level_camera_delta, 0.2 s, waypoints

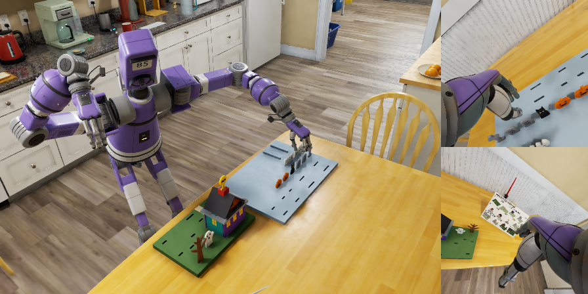R -415 615 1025, 0 100 0, 43 0 -90, 96, tips 15 -12 123, 21 106 124, 4 106 125, -13 107 122. L 304 980 1424, 6 100 -5, -78 8 62, 22, tips 15 -28 125, 23 -65 126, 6 -65 126, -10 -40 66. Base. Camera 1111, -3 55 83, 100 5 0

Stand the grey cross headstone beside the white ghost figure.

R500500500 L530509544500500500501t500500500i500500500m500500500r500500500 B500500500
